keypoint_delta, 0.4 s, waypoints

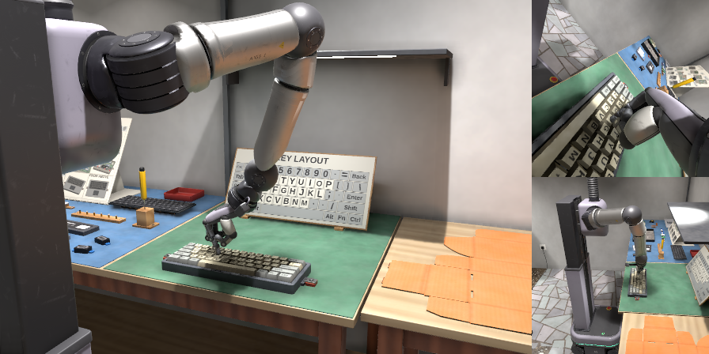R -106 382 954, -1 100 0, -92 -1 40, 0, tips 18 37 68, 15 38 104, 5 37 63, -8 34 55. Base. Camera 421, 0 22 97, 100 1 0

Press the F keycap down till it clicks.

R497495502501500499501500499t501500501i500502501m500500500r500500500 B500500500
